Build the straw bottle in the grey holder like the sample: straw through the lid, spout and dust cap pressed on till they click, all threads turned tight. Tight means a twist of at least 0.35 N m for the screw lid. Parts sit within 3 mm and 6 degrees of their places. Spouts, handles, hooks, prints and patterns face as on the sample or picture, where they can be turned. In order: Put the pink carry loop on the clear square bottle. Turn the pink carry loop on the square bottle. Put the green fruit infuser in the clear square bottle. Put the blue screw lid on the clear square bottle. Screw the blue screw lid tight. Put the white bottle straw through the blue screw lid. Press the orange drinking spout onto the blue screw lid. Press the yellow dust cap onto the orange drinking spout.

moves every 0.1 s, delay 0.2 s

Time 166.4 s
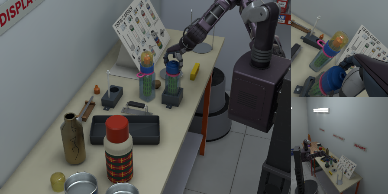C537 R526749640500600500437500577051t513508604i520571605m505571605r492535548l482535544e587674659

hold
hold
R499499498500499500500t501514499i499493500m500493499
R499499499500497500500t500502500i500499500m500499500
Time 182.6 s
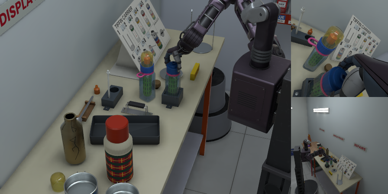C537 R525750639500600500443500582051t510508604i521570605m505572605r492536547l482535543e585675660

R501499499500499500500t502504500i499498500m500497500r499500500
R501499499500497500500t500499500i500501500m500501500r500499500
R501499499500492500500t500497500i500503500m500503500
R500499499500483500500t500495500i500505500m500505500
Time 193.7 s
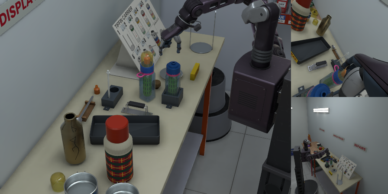C537 R517728634500600499402500481033t512507605i513570606m505536562r492533555l482533550e598678665

R453506478500509501500t500502500i500496500m501500500r500501500l501500500e453489473
R451507484500509501500t500503500e453497474
R449508492500509501500t500507499i500492499e455505476
R448508501500509501500t500501500i500501500e458511478
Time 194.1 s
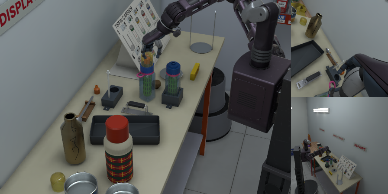C537 R497729624501600500400501494021t513515604i513562605m505536562r492534555l482533550e577673654

R448508509500509501500m499500500e460518480
R450509515500509501500e462522480
R451511518501510501500
R457516517501509500500
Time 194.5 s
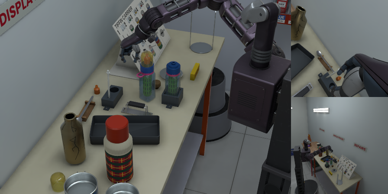C537 R476733625500600499400500506020t513517604i513562605m505536562r492534555l483533550e560680645

R466521512501508501500
R479520508501506501500
R491511505
hold
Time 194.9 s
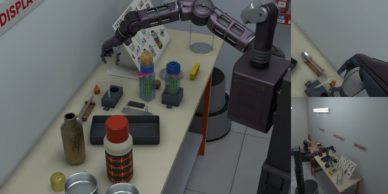C537 R459740631500600500402501519021t513516604i513563605m505536562r492534555l483533550e548691638

hold
R501499499
R501500499t500505500i499495500
R501506499
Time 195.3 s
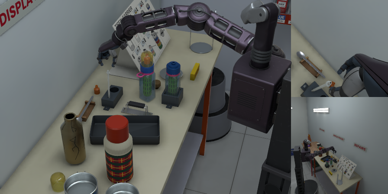C537 R458742632500600500402500520021t513516604i513563605m505536562r492534555l483533550e548692637

R501511499t500505500i500495500
R501513499t500504500i500494500
R500512499t500504500
R500510499t500504500i500495500
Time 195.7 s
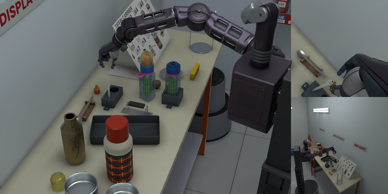C537 R458745632500600500402500520013t513522605i513558605m505536562r492534555l483533550e548693638

R501507498t500504500i501494500
R501505499t500504500i501494500
R501503499t500504500i501494500
R500502499t500505500i500494500
